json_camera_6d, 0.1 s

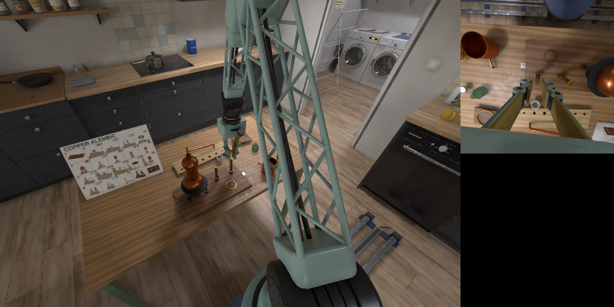R 6 13 1068, 0 73 69, -88 32 -34, 24. Base. Camera 898, 0 -73 -68
{"arm": {"position": [0.006, 0.013, 1.068], "rotation": [0.467, 0.608, -0.642, -0.884, 0.320, -0.340], "gripper": 0.024}, "base": [0.000, 0.000, 0.000]}

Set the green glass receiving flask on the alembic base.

{"arm": {"position": [0.017, -0.018, 1.057], "rotation": [0.467, 0.604, -0.645, -0.884, 0.319, -0.341], "gripper": 0.024}, "base": [0.000, 0.000, 0.000]}
